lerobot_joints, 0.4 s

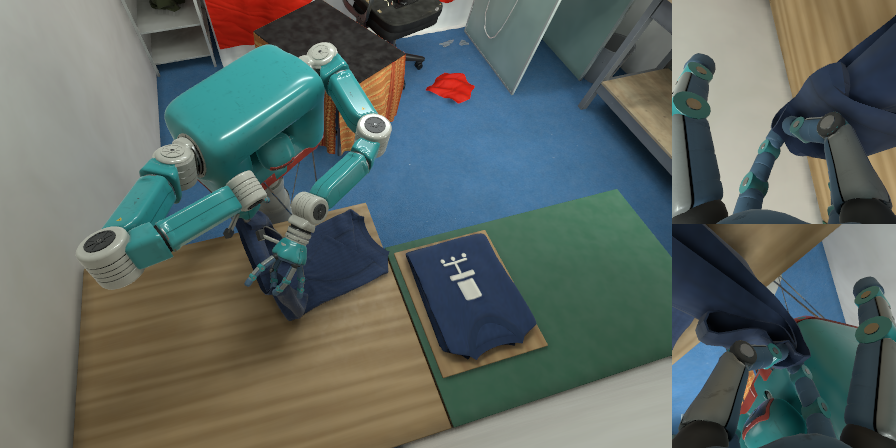R joints 97 77 -72 140 -43 85 102, 197 -216 260, -45 6 -89, -83 35 44, 0, tips 0 -4 121, 75 0 122, 0 7 125, -76 0 122. L joints 93 1 -70 71 -118 32 -102, 433 -309 260, 25 -85 -46, -83 6 -55, 0, tips 0 8 120, 75 0 122, 0 -5 125, -75 0 122. Torso joints 412. Base. Camera 760 -451 1132, -34 37 -86, 74 67 0
{"right_j1.pos": 96.6, "right_j2.pos": 76.7, "right_j3.pos": -72.5, "right_j4.pos": 140.1, "right_j5.pos": -42.9, "right_j6.pos": 84.9, "right_j7.pos": 102.2, "right_grip.pos": 0, "right_thumb_x.pos": 0.0, "right_thumb_y.pos": -4.2, "right_thumb_z.pos": 120.7, "right_index_x.pos": 75.4, "right_index_y.pos": 0.0, "right_index_z.pos": 122.1, "right_middle_x.pos": 0.0, "right_middle_y.pos": 7.5, "right_middle_z.pos": 124.9, "right_ring_x.pos": -75.9, "right_ring_y.pos": 0.0, "right_ring_z.pos": 121.9, "left_j1.pos": 93.4, "left_j2.pos": 0.9, "left_j3.pos": -69.9, "left_j4.pos": 71.3, "left_j5.pos": -118.1, "left_j6.pos": 32.3, "left_j7.pos": -101.9, "left_grip.pos": 0, "left_thumb_x.pos": 0.0, "left_thumb_y.pos": 7.6, "left_thumb_z.pos": 119.9, "left_index_x.pos": 74.8, "left_index_y.pos": 0.0, "left_index_z.pos": 121.9, "left_middle_x.pos": 0.0, "left_middle_y.pos": -4.7, "left_middle_z.pos": 124.6, "left_ring_x.pos": -75.4, "left_ring_y.pos": 0.0, "left_ring_z.pos": 121.9, "t1.pos": 412.4, "forward.pos": 0.0, "left.pos": 0.0, "turn_left.pos": 0.0}

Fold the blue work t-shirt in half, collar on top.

{"right_j1.pos": 97.7, "right_j2.pos": 74.2, "right_j3.pos": -74.2, "right_j4.pos": 139.4, "right_j5.pos": -44.6, "right_j6.pos": 82.3, "right_j7.pos": 103.4, "right_grip.pos": 0, "right_thumb_x.pos": 0.0, "right_thumb_y.pos": 22.6, "right_thumb_z.pos": 96.9, "right_index_x.pos": 75.3, "right_index_y.pos": 0.0, "right_index_z.pos": 122.2, "right_middle_x.pos": 0.0, "right_middle_y.pos": -35.0, "right_middle_z.pos": 76.1, "right_ring_x.pos": -75.5, "right_ring_y.pos": 0.0, "right_ring_z.pos": 122.1, "left_j1.pos": 94.7, "left_j2.pos": 1.9, "left_j3.pos": -70.3, "left_j4.pos": 70.9, "left_j5.pos": -112.5, "left_j6.pos": 34.7, "left_j7.pos": -105.4, "left_grip.pos": 0, "left_thumb_x.pos": 0.0, "left_thumb_y.pos": -17.3, "left_thumb_z.pos": 99.1, "left_index_x.pos": 74.9, "left_index_y.pos": 0.0, "left_index_z.pos": 121.9, "left_middle_x.pos": 0.0, "left_middle_y.pos": 36.4, "left_middle_z.pos": 75.6, "left_ring_x.pos": -75.7, "left_ring_y.pos": 0.0, "left_ring_z.pos": 121.5, "t1.pos": 412.9, "forward.pos": 0.0, "left.pos": 0.0, "turn_left.pos": 0.0}
